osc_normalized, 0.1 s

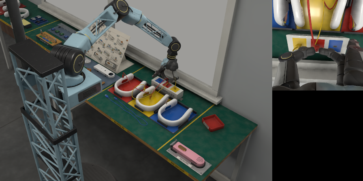R 814 -15 87, -13 -2 -99, -4 100 -2, 8, tips 0 -18 158, 30 106 172, 0 13 161, -30 95 176. Base. Camera -637 -1230 1489, 54 57 -62, 73 -68 0

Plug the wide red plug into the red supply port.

[0.001, -0.001, -0.004, 0.000, 0.000, 0.000, 1.00, 0.000, 0.000, 0.000, 0.000, 0.000, 0.000, 0.000, 0.000, 0.000, 0.000, 0.000, 0.000, 0.000, 0.000, 0.000]
